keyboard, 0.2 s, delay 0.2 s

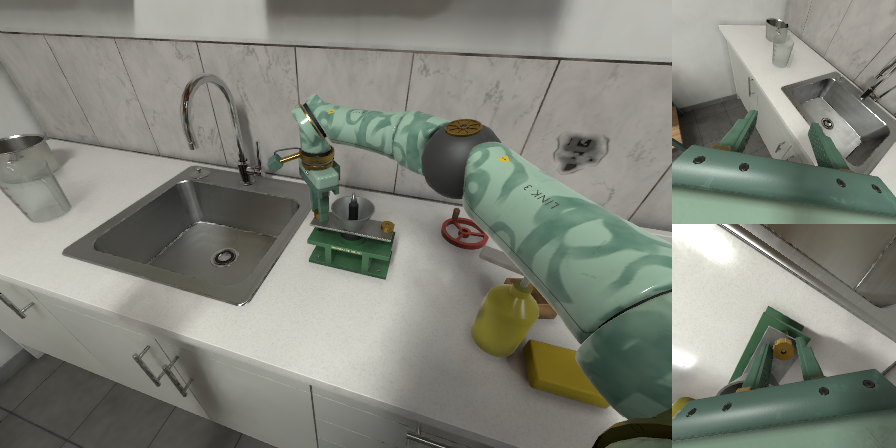R -37 395 551, 1 100 1, -43 -1 91, 33. L -478 230 209, -46 50 73, 84 -1 54, 72. Base. Head -28 38. Camera 1400, 0 62 79, 100 0 0

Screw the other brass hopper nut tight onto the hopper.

-
